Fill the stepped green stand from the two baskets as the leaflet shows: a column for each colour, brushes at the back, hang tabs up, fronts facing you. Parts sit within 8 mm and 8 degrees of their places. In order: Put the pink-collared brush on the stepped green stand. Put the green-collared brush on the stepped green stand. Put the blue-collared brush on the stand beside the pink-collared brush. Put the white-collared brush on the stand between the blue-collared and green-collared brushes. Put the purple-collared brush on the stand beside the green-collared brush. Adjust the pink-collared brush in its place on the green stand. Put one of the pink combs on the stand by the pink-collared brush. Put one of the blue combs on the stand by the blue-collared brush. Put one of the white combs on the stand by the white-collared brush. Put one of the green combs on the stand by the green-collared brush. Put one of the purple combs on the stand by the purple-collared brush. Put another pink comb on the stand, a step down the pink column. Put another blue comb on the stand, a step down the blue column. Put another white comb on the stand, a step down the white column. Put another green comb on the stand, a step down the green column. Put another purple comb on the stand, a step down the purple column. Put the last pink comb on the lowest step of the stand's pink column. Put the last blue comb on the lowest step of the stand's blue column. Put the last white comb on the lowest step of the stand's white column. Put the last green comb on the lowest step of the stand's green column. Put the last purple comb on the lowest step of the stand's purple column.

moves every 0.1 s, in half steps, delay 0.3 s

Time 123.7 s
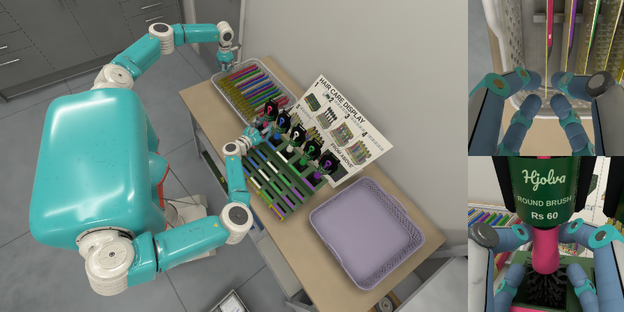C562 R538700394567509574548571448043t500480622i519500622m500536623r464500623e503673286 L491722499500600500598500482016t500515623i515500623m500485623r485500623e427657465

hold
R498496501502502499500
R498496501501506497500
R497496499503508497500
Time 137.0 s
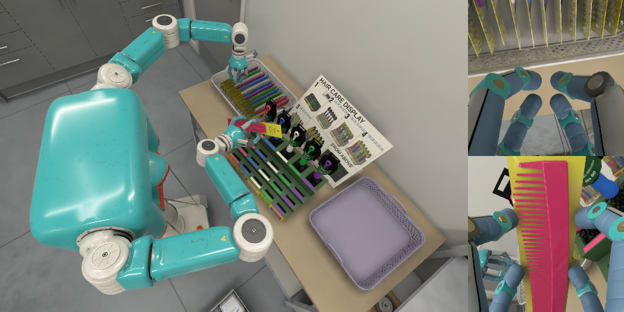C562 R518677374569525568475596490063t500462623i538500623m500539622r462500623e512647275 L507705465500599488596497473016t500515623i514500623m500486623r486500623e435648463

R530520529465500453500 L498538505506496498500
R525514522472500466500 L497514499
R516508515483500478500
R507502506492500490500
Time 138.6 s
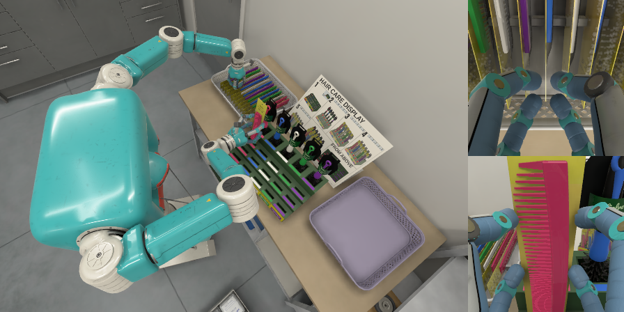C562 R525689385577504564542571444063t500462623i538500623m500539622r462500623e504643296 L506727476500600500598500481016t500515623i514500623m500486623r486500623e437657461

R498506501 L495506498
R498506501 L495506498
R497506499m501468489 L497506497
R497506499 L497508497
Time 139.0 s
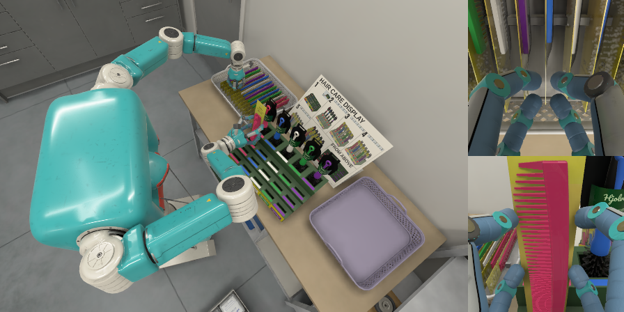C562 R525691385577504564542571444063t500462623i538500623m500539622r462500623e504645296 L506729476500600500598500481016t500515623i514500623m500486623r486500623e437658461

R497508499 L495506498
R497508499 L495506498
R498506501 L496506500
L497506497
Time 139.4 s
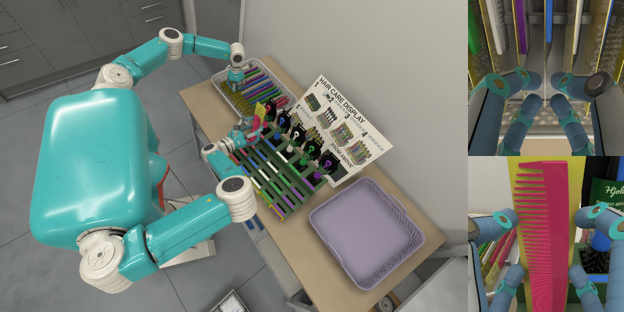C562 R525693385577504564542571444063t500462623i538500623m500539623r462500623e503646296 L505731475500600500598500481016t500515623i514500623m500486623r486500623e436659461

L497506497
R497498499m501468489 L495506498
Rm501468489 L496506500
Rm501468489
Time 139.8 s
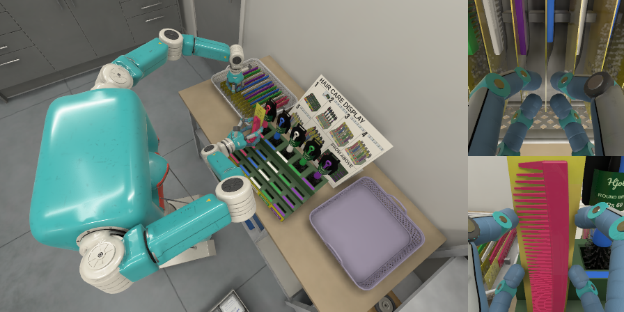C562 R525695385577504564543571444063t500462623i538500623m500539623r462500623e503648297 L504733475500600500598500481016t500515623i514500623m500486623r486500623e436660461

Rm501468489
Rm501468489
Rm501468489
R499498498m501468489 Lt500495500i495500500m500504500r504500500
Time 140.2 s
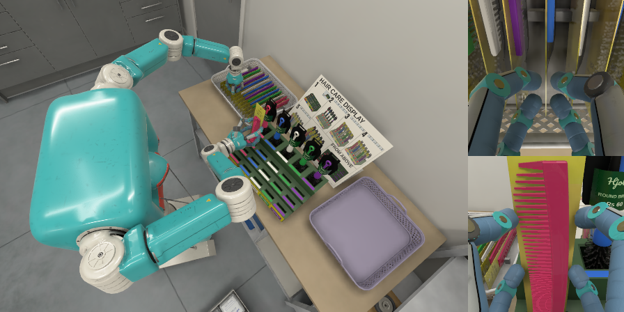C562 R525695385577504564543571444063t500462623i538500623m500539623r462500623e503648297 L504735475500600500598500481016t500515623i514500623m500486623r486500623e436661461

R500510500499500498500m501468489 Lm500505500r505500500
R500524500m502468489 Lt500495500i494500500m500505500r505500500
R498526501m502468489 L500498500t500495500i494500500m500505500r506500500
R499518498t500517495i475500492m501475493r525500492 Lt500495500i494500500m500505500r506500500
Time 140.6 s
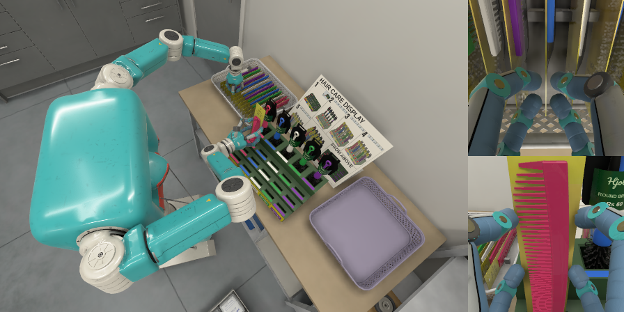C562 R525695385577504564543571444063t500462623i538500623m500539623r462500623e503648297 L504735475500600500598500481014t500514623i514500623m500486623r486500623e436661461

R499510498t500506499i491500499m500491499r509500499 Lt500499500i499500500m500506500r506500500
Rt500499500i501500500m500501500r499500500 Lt500495497i492500495m500507496r508500496
R498498501t500498500i502500500m500502500r498500500 Lt500487491i480500486m500519487r519500486
R498498501t500497500i503500500m500503500r497500500 Lt500479485i470500476m500528477r528500476
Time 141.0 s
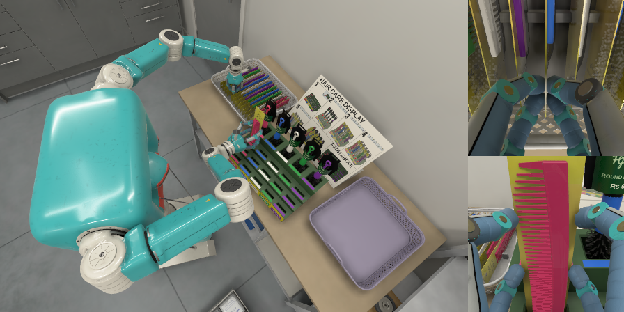C562 R525700385577504564543571444063t500462623i539500623m500539623r462500623e502652297 L504735475500600500598500481004t500508624i508500624m500491624r491500624e436661461

Rt500497500i503500500m500503500r497500500 Lt500479484i469500474m500529475r530500474
R496498495t500491500i508500500m500508500r491500500 L497492499t500480485i471500476m500528476r528500476
R479496484i508500500m500508500r491500500 L498474501t500480486m500528477
R463492469503500501500t500497500i504500500m500503500r496500500 L500452500
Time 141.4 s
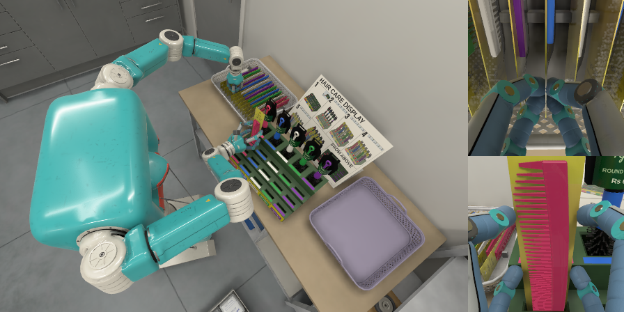C562 R525701385577504564543571444069t500459623i541500623m500542623r459500623e502653298 L504735475500600500598500481000t500506622i506500623m500494623r494500623e436661461

R456472457513500517500t500497500i504500500m500504500r496500500 L499430498
R463450452526500535500m500502500 L499416498498502501500
R483436459542500555500i502500500 L498394494
R503436467553502572500e534492415 L499378485496502500500
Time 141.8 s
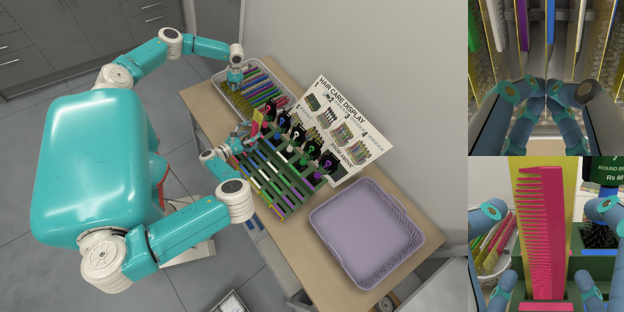C562 R521701382577504564543571445084t500451623i549500623m500549623r451500623e503652296 L504730475500600500598500481000t500506622i506500623m500494622r494500623e435658462

R511436472558506581500e530498410 L500372470494506500500
R512436474556508582500 L498376456489508500500
R512436474554510582500 L499384441485512499500
R513436472552514583500 L499390430483514500500
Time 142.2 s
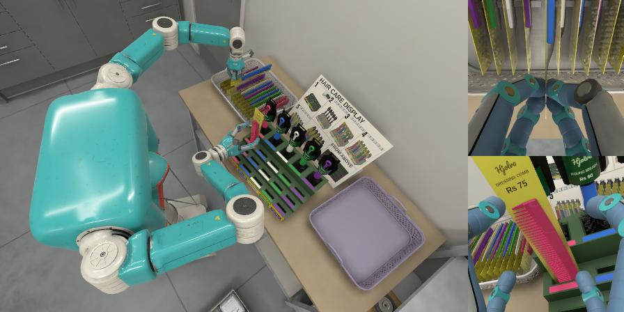C562 R517690373574515566509594469087t500450623i550500623m500550623r450500623e510649281 L504709473500600498598500480000t500506622i506500623m500494622r494500623e433648464

R513438472550518582500 L498396422480514499500e511462494
R514438474546522583500 L500398419480514497500e508464493
R512438474544524584500 L498400420480516497500
R511436472542526585500 L499400417480516497500
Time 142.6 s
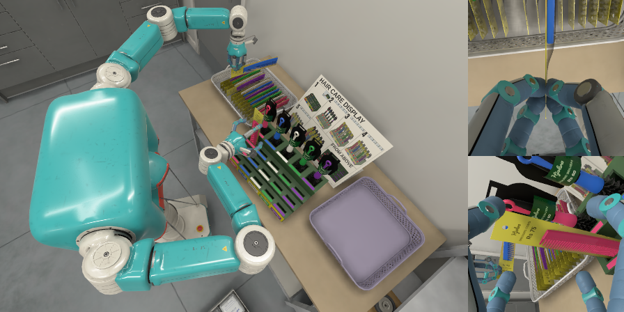C562 R520677367565530570449586510087t500450623i550500623m500550623r449500623e513651264 L504684461500599489596497472000t500506622i506500623m500494622r494500623e433639464

R513438472540530585500 L500404415478516498500
R514438474539532586500 L500408408477516496500
R512440474535536587500 L498416404478514493500
R512438474532538586500 L498424398478516493500
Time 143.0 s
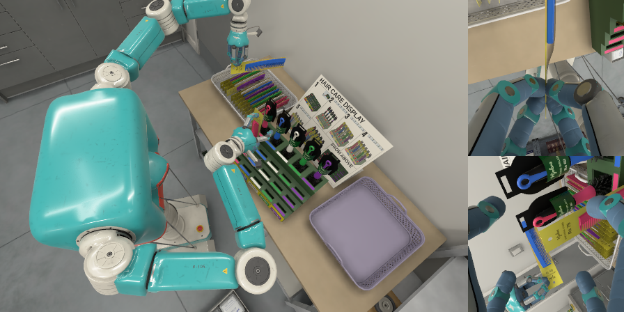C562 R523664361554544572416531544087t500450623i550500623m500550623r449500623e513654255 L504663443500597474592490462000t500506622i506500623m500494622r494500623e435632462

R512438474528538586500 L498436392476516494500
R514438474526540586500 L498446386476514492500
R514438474521544586500 L498458381478514491500
R512438474520546587500 L497470377478514491500
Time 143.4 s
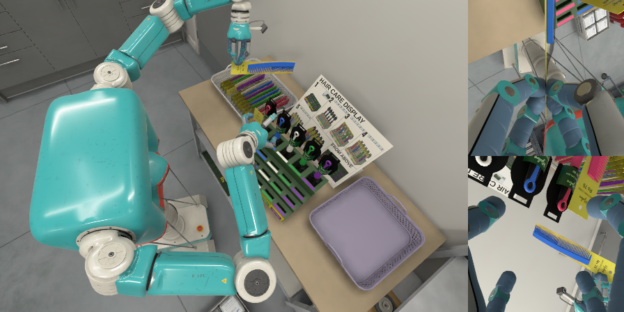C562 R526651356541555573433464565087t500450623i550500623m500550623r449500623e513655253 L504645422500591459587480454000t500506622i506500623m500494622r494500623e441627458

R512438474515548586500 L498482375478514491500
R512442474513548585500 L499490377478514491500e537510473
R511450483509546580500 L497496384479512491500
R510464492506542573500 L498498396481508490500
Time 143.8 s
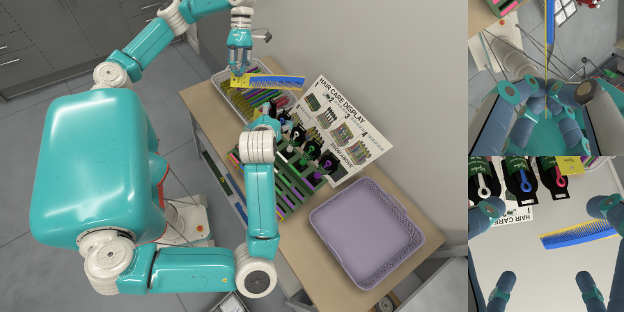C562 R528639350525564573494426567087t500450623i550500623m500550623r449500623e514651256 L504636396499583444580467450000t500506622i506500623m500494622r494500623e449627453

R505488507503532552500 L497498422486506492500
R503510518501520532500 L497498448492504495500
R499512515500510513500 L498498473495502498500
hold
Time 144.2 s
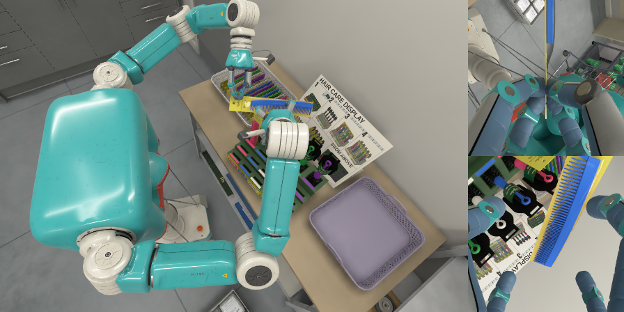C562 R531629346509569572558438553087t500450623i550500623m500550623r449500623e514645261 L504635371499574433572454449000t500506622i506500623m500494622r494500623e456630448

R498498501500500500500
hold
R497498499
hold
